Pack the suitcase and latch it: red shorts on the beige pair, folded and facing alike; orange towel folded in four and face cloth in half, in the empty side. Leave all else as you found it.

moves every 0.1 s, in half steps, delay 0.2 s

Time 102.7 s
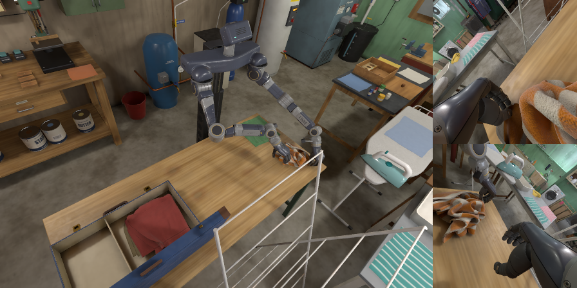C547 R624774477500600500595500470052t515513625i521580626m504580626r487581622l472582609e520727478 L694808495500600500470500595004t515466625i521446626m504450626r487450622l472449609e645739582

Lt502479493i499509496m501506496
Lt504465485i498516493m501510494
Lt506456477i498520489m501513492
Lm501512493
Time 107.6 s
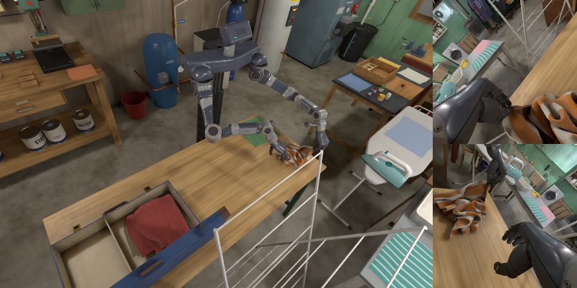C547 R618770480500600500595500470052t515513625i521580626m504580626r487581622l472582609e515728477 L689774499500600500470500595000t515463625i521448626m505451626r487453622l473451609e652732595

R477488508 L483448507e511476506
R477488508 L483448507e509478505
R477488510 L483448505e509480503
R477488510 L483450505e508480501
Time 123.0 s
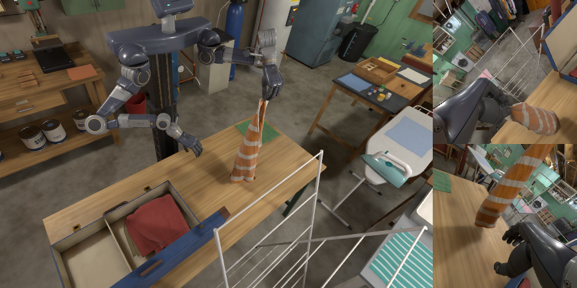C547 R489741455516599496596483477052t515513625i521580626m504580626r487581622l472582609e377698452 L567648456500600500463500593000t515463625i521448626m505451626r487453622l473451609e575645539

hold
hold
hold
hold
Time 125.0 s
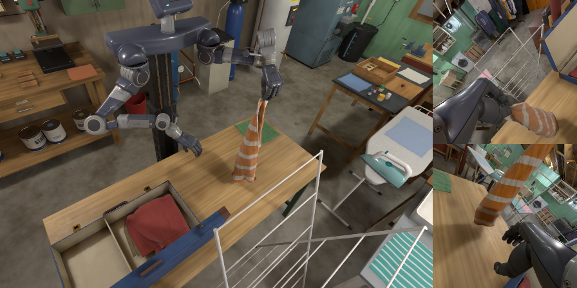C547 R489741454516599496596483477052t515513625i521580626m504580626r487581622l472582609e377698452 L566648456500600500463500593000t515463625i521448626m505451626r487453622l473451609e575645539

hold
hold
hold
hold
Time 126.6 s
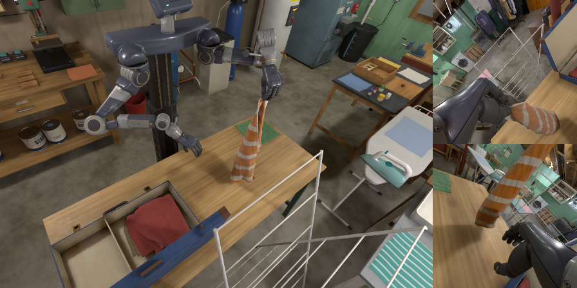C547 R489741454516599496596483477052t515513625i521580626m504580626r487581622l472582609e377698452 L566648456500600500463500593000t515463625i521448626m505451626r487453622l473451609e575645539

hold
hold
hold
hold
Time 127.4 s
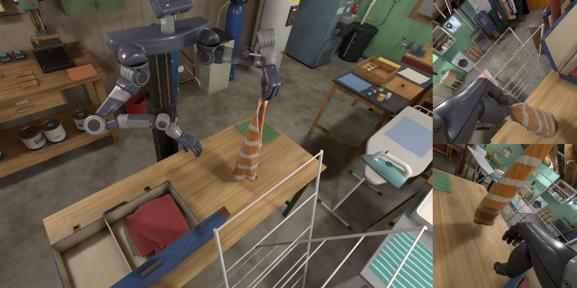C547 R489741454516599496596483477052t515513625i521580626m504580626r487581622l472582609e377698452 L566648456500600500463500593000t515463625i521448626m505451626r487453622l473451609e575645539

hold
hold
hold
hold
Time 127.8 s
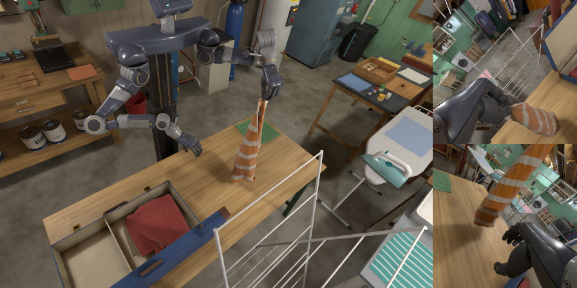C547 R489741454516599496596483477052t515513625i521580626m504580626r487581622l472582609e377698452 L566648456500600500463500593000t515463625i521448626m505451626r487453622l473451609e575645539

hold
hold
hold
hold
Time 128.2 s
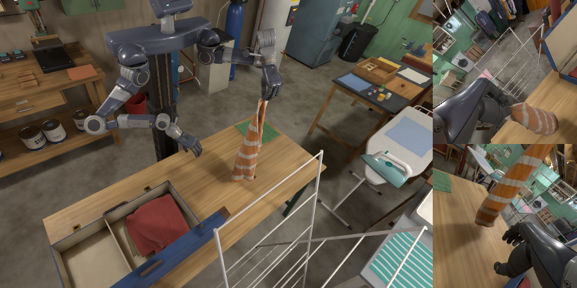C547 R489741454516599496596483477052t515513625i521580626m504580626r487581622l472582609e377698452 L566648456500600500463500593000t515463625i521448626m505451626r487453622l473451609e575645539

hold
hold
hold
hold
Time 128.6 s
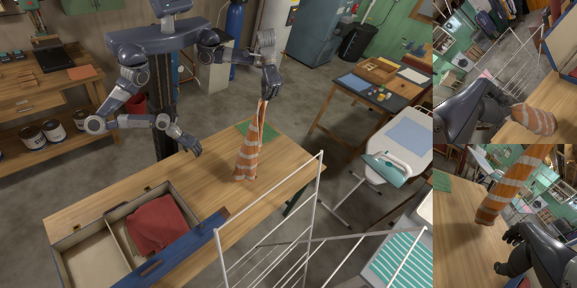C547 R489741454516599496596483477052t515513625i521580626m504580626r487581622l472582609e377698452 L566648456500600500463500593000t515463625i521448626m505451626r487453622l473451609e575645539

hold
hold
hold
hold
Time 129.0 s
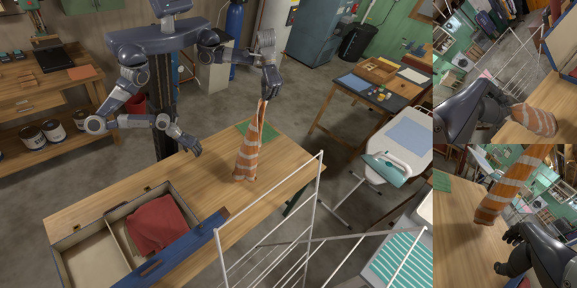C547 R489741454516599496596483477052t515513625i521580626m504580626r487581622l472582609e377698452 L566648456500600500463500593000t515463625i521448626m505451626r487453622l473451609e575645539

hold
hold
hold
hold
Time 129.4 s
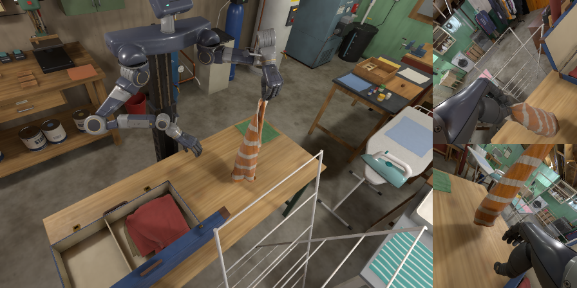C547 R489741454516599496596483477052t515513625i521580626m504580626r487581622l472582609e377698452 L566648456500600500463500593000t515463625i521448626m505451626r487453622l473451609e575645539

hold
hold
hold
hold
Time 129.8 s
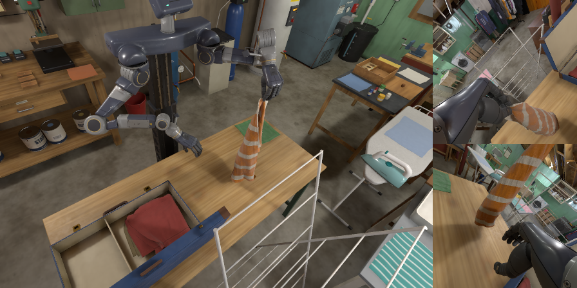C547 R489741454516599496596483477052t515513625i521580626m504580626r487581622l472582609e377698452 L566648456500600500463500593000t515463625i521448626m505451626r487453622l473451609e575645539

hold
hold
hold
hold
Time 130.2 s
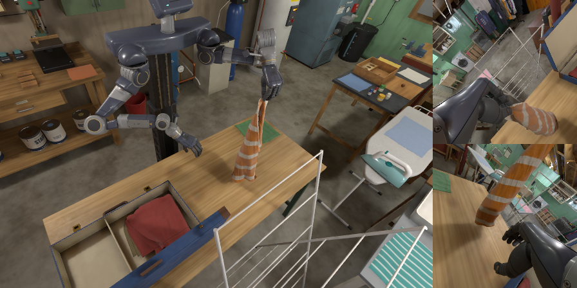C547 R489741454516599496596483477052t515513625i521580626m504580626r487581622l472582609e377698452 L566648456500600500463500593000t515463625i521448626m505451626r487453622l473451609e575645539

hold
hold
hold
hold
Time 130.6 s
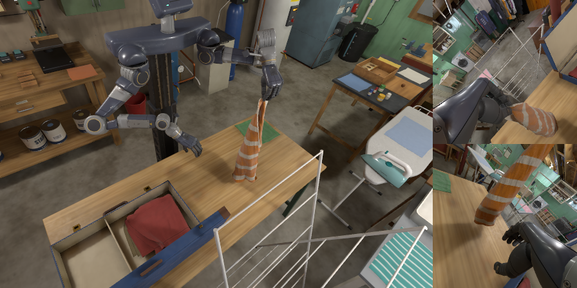C547 R489741454516599496596483477052t515513625i521580626m504580626r487581622l472582609e377698452 L566648456500600500463500593000t515463625i521448626m505451626r487453622l473451609e575645539

hold
hold
hold
hold
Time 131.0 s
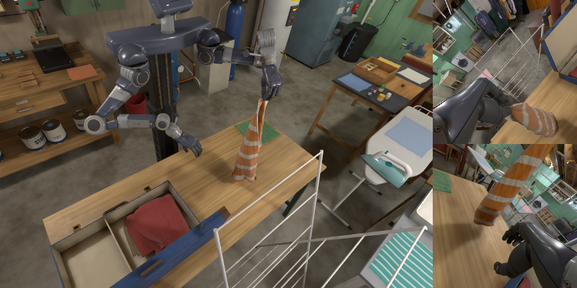C547 R489741454516599496596483477052t515513625i521580626m504580626r487581622l472582609e377698452 L566648456500600500463500593000t515463625i521448626m505451626r487453622l473451609e575645539

hold
hold
hold
hold
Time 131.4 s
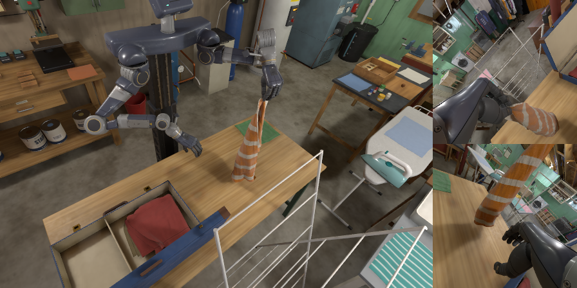C547 R489741454516599496596483477052t515513625i521580626m504580626r487581622l472582609e377698452 L566648456500600500463500593000t515463625i521448626m505451626r487453622l473451609e575645539

hold
R500502498500498500500t500499500i500501500m500501500r500501500l500502500 L493498505500508500500
R501504492500496500500t500492500i500508500m500508500r500508500l500508500 L487498506502518500500
R502504489500494500500 L485498507502522500500
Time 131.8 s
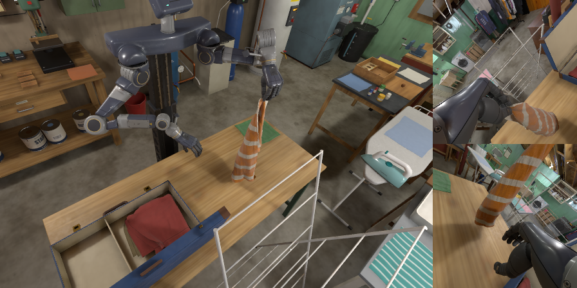C547 R489741454516599496596483477052t515513625i521580626m504580626r487581622l472582609e377698452 L566648456500600500463500593000t515463625i521448626m505451626r487453622l473451609e575645539

R502504489500494500500 L485498507502522500500
R502504489500494500500 L485498509500520500500
R501504492500494500500 L485498509500520500500
R503504491500494498500 L485498509502522500500
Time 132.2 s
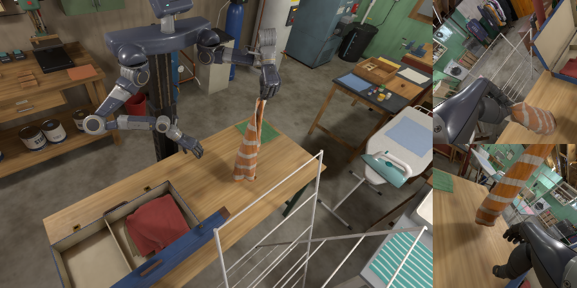C547 R489742452516599497597483481066t515506625i521588626m504588626r487588622l472590609e378695448 L564648457501600502477499597000t515463625i521448626m505451626r487453622l473451609e575646539

R502506489 L485498509502522500500
R503506491500496500500 L485498507502520500500
R503504491500494500500 L485498507502520500500
R500504490500494500500 L485498507502520502500
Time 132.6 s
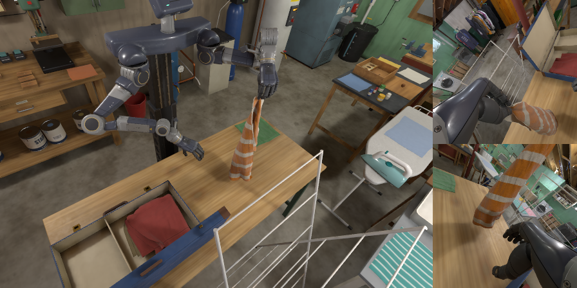C547 R490743450517599497597483485068t515505625i521588626m504588626r487589622l472589609e378692445 L561648458501600502493498600000t515463625i521448626m505451626r487453622l473451609e575648539

R500504490500494500500 L485498509502520502500
R503504491500494500500 L485498509500522500500e500498500
R503504491500494500500 L487498508500522500500e500500500
R503504491500494498500 L487498508502520500500
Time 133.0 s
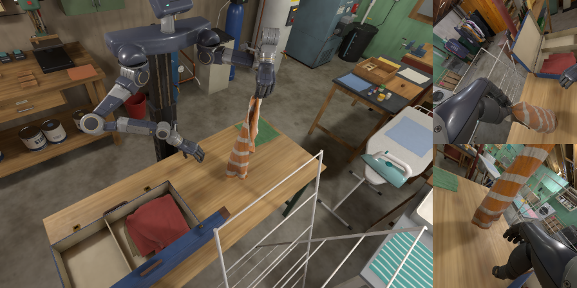C547 R491744447517599498598483489068t515505625i521588626m504588626r487589622l472589609e379687441 L558648460501600504508496600000t515463625i521448626m505451626r487453622l473451609e575649537

R502504489500496500500 L485498509502520500500
R502506489500496500500 L485498507502522500500
R503504491500494500500 L485498507502522500500e500492502
R501504492500494500500 L485498507500520500500e502484510
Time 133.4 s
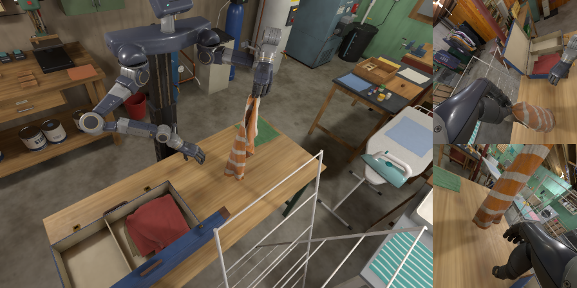C547 R492745445517599499598483493068t515505625i521588626m504588626r487589622l472589609e381683437 L555648461502600504524496597000t516463625i521448626m505451626r487453622l473451609e575649537

R501504492500494500500 L485498509500520500500e501490504
R501506492500494500500 L486498511502520500500
R503504491498494498500 L485496509502520500500
R502506489500496498500 L485498507502520500500e497492494
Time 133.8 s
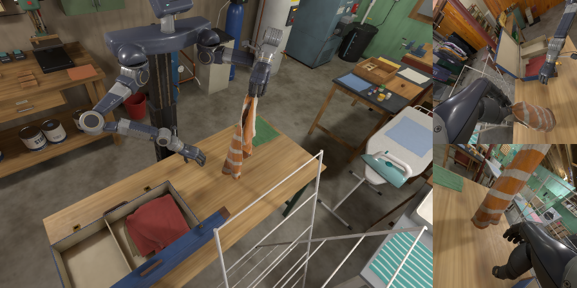C547 R492747442517599500599483498068t515505625i521588626m504588626r487589622l472589609e384677433 L552648462503600505539495592000t516463625i521448626m505451626r487453622l473451609e575647537

R503504491500496500500 L485498507502522500500e498482502
R503504491500494500500 L487498508502522500500e498488500
R503504493502494500500 L487498508500520500500e499496494
R504506497507496503500e544450474 L485498509500520500500e497492496
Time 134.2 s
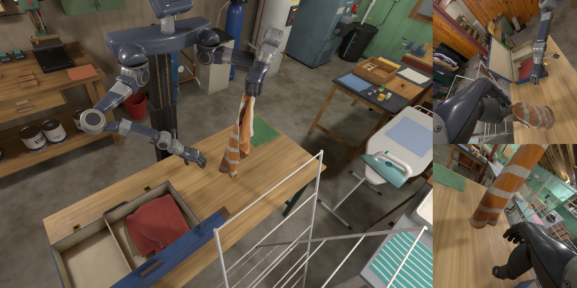C547 R493748440517598500598483501068t515505625i521588626m504588626r487589622l472589609e387672429 L550648463504600506554493584000t516463625i521448626m505451626r487453622l473451609e575645537

R509506494511500504500 L485498509502520500500e498484502
R511508492513502504500 L488498510502520500500e498486498
R511506494515500504500e497542509 L485496509500522500500e498484500
R510508500517498503500e488560514 L483498509500522498500e498482502
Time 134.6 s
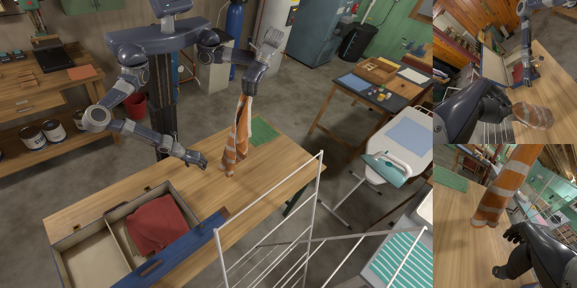C547 R494750438516599506599484503068t515505625i521588626m504588626r487589622l472589609e396662424 L547648464505600506566492575000t516463625i521448626m505451626r487453622l473451609e574643537

R510506500516500501500 L483498509500520498500e497490496
R510506498517500503500 L485498509502520500500e496498489
R510508498517500503500 L487498508502522500500e495486493
R512508498515500504500 L487498508500522498500e496480499
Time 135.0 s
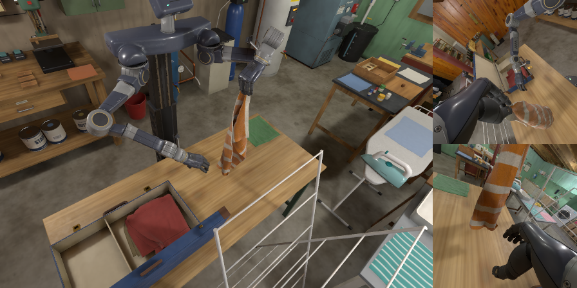C547 R497751437513598517599486502068t515505625i521588626m504588626r487589622l472589609e395671426 L544647466507600505577492563000t516463625i521448626m505451626r487453622l473451609e574640537

R511508496515500504500 L487498508500520498500e495486495
R510508496515500504500 L486498511500520498500
R510508498515500504500 L485498509500520498500
R510508498515500504500 L483498509502522500500e494488489
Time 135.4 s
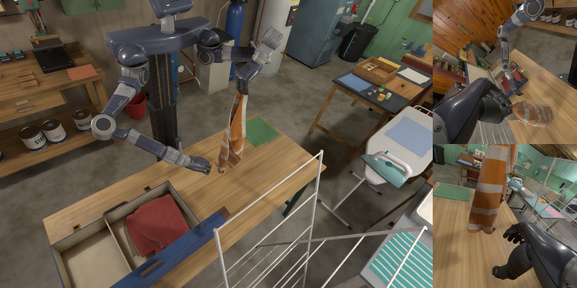C547 R500753436511595529599489500068t515505625i521588626m504588626r487589622l472589609e397678427 L542647467509600504586491550000t516463625i521447626m505451626r487453622l473451609e573637536

R510508496515500504500 L485498509502522500500e495482495
R510508496515500504500 L487498508500520498500e495486493
R510508498515500504500 L486498511500520498500
R512508498517500503500 L486498511502522498500
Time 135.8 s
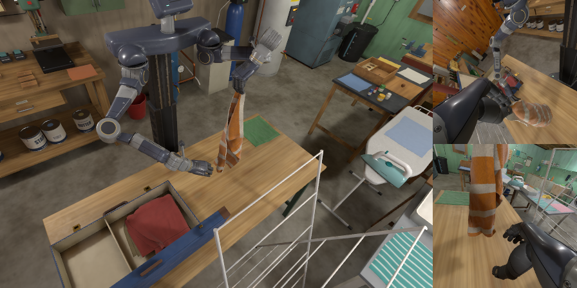C547 R502755436508591540600491499068t515505625i521588626m504588626r487589622l472589609e401683428 L539647468510599503593490535000t516462625i521447626m505451626r487453622l473451609e572635535

R511508496517500503500 L485498509502522500500
R510510496515500504500 L485500509500520500500
R510508496515500504500 L485498509500520498500e495488493
R510508498515498504500 L485498509502522498500e491474497
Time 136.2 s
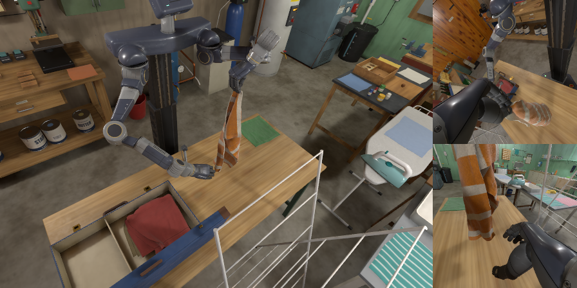C547 R504757435506586552600494499068t515505625i521588626m504588626r487589622l472589609e407687429 L536647470512599502597488520000t517462625i521447626m505451626r487453622l473451609e571635532

R510508498515498504500 L485498509502522498500e491482493
R510508498515500504500 L487498508500520500500
R510508496515500504500 L487498508500520500500
R510510496515500504500 L485498509500520498500
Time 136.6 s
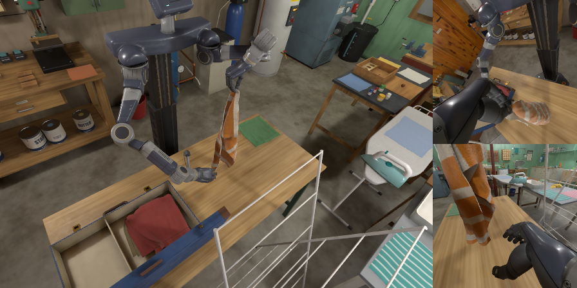C547 R507759434503579561600497499068t515505625i521588626m504588626r487589622l472589609e414690429 L533647471513599500599487504000t517462625i521447626m505451626r487453622l473451609e570632531

R510510498515500504500 L487498508502520498500e492488491
L491498508e496488499
L495498505500504500500e498496500
hold
